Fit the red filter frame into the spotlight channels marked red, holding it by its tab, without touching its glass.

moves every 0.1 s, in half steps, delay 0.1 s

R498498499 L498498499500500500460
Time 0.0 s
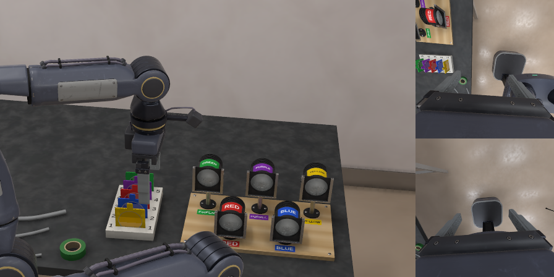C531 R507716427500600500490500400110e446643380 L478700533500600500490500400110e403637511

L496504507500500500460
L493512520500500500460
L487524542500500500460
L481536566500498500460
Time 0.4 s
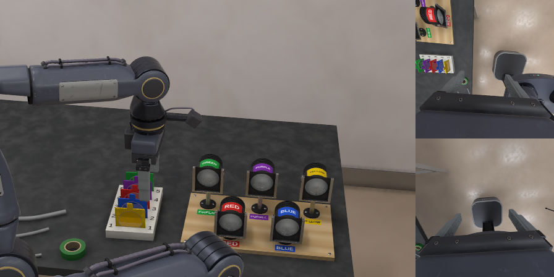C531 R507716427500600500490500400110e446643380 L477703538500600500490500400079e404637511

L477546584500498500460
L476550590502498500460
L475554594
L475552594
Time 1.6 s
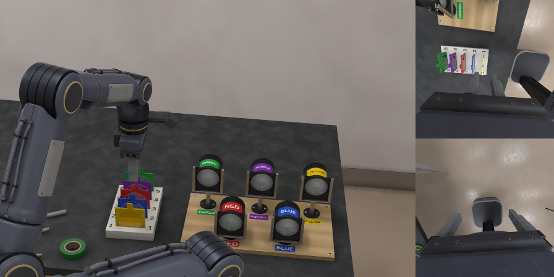C531 R507716427500600500490500400110e446643380 L463737594500600500494500400026e435645526

L486544553
L490530535
L494516518
L497504505500498500500
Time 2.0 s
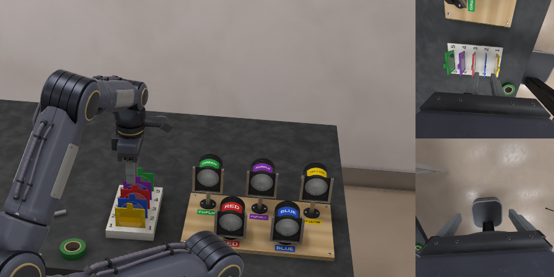C531 R507716427500600500490500400110e446643380 L461746605500600500494500400026e441654536

hold
hold
L500498498
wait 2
L497496497
hold
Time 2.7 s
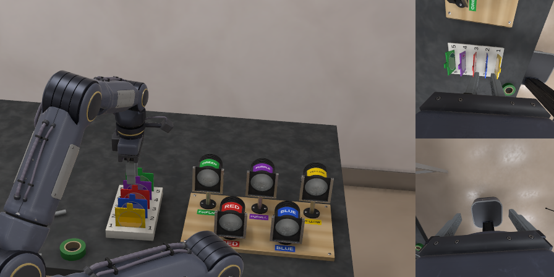C531 R507716427500600500490500400110e446643380 L461746605500600500495500400026e441654536

hold
hold
L499502506
L499508515
L499518529
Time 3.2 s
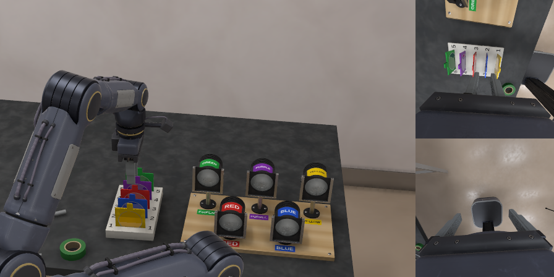C531 R507716427500600500490500400110e446643380 L461746606500600500495500400026e442655538

L501526537502502500500
L502536533
L501540520
L498536509
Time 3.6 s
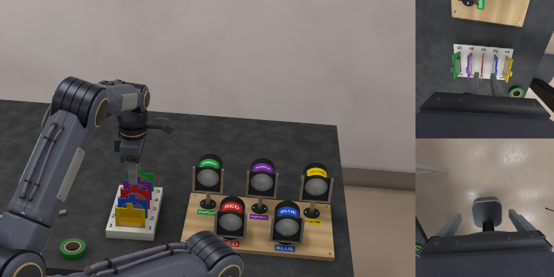C531 R507716428500600500490500400110e446643380 L462753613500600500494500400026e445662544

L499530502
L498520499
L498510499
L498504499
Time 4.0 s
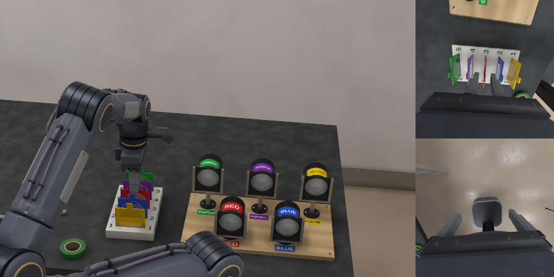C531 R507716427500600500490500400110e446643380 L462759614500600501494501400026e446664545

hold
hold
L498498499500500500474
hold
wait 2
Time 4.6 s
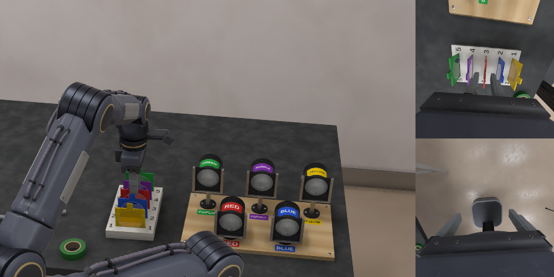C531 R507716427500600500490500400110e446643380 L462759614500600500494500400026e446665545

hold
hold
hold
hold
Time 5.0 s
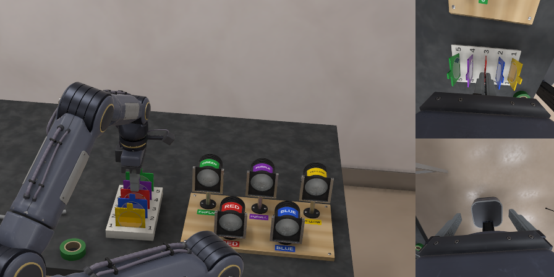C531 R507716427500600500490500400110e446643380 L461759614500600500494500400002e446665545

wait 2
L498488499
L498474499
L498454499
L500436498
L500416498
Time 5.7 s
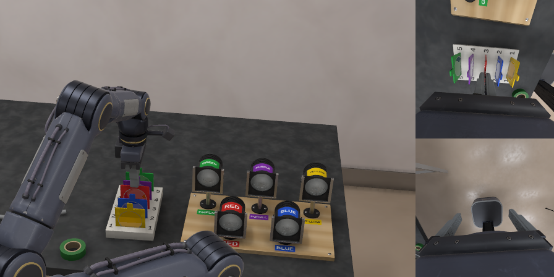C531 R507716427500600500490500400110e446643380 L461753614500600500494500400002e444662543

L499402496
L506394492
L520398487
L549420474500502500500
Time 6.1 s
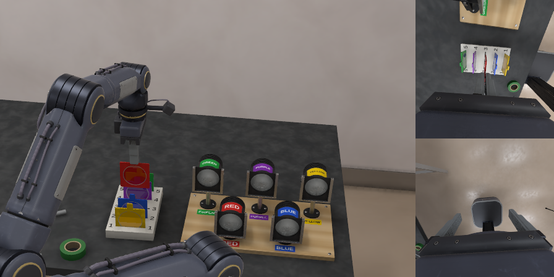C531 R507716427500600500490500400110e446643380 L463733613500600501494501400002e442656538

L575452460
L593478451500502500500
L597492448
L597498448498502500500
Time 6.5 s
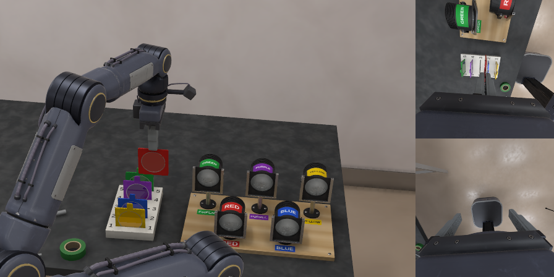C531 R507716427500600500490500400110e446643380 L479724605500600501493501400002e446654534

L599498448
L597498448500504500500
L597498448
L597498448
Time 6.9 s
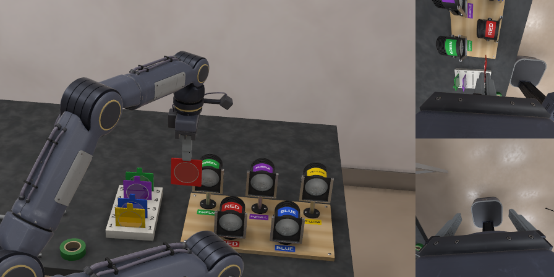C531 R507716427500600500490500400110e446643380 L500724594499600500491500400002e454657532

L595502451500502498500
L582512456
L567522463
L541524476
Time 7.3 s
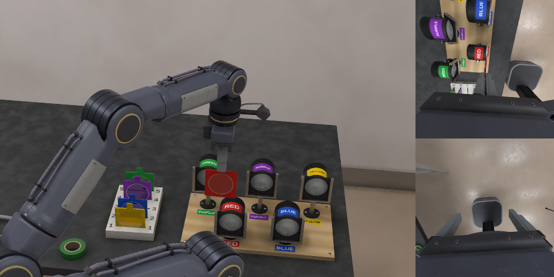C531 R507716427500600500490500400110e446643380 L517725586500600500490500401002e462661530

L516522490
L503512495
hold
hold
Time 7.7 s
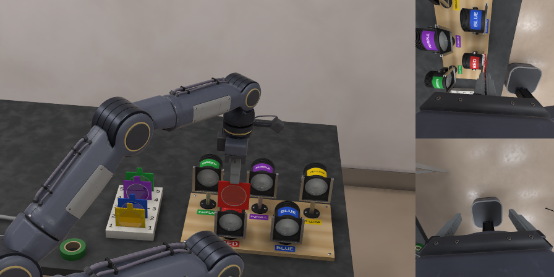C531 R507716427500600500490500400110e446643380 L524730583500600500490500401002e465664530

hold
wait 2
L494496499
hold
hold
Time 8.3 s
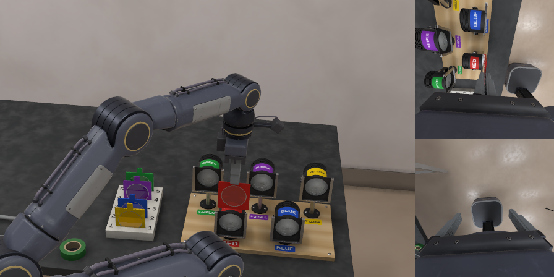C531 R507716427500600500490500400110e446643380 L523730583500600500490500401002e465664530

L498498499
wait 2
L497502503500498500500
L494508510
L494514510
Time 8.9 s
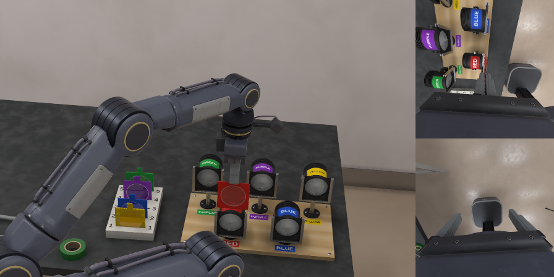C531 R507716427500600500490500400110e446643380 L523731583500600500490500400002e465664530

L496516507
L496514501
L498512499
L500510498502500500500
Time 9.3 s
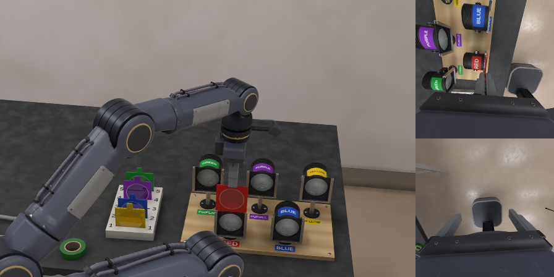C531 R507716427500600500490500400110e446643380 L522735585500600500490500400002e466666531

L498510499
hold
hold
hold
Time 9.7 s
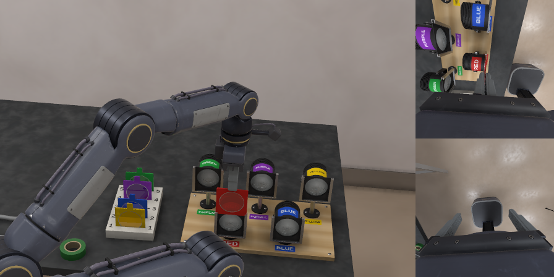C531 R507716427500600500490500400110e446643380 L522736585500600500490500400002e466666531

L498508499
L498520499
L498534499
L500540498
L498544499
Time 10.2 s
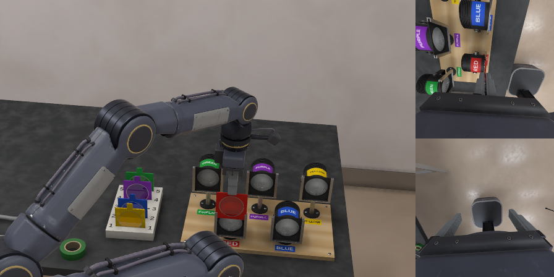C531 R507716427500600500490500400110e446643380 L522741585500600500490500400002e466667532

L498544499
L498538499
L498530499
L498518499
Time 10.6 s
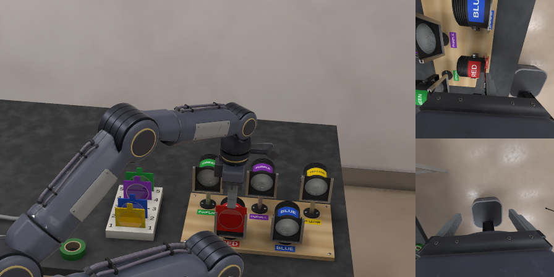C531 R507716427500600500490500400110e446643380 L523751585500600500490500400002e468670533

L498510499
L498504499
hold
hold
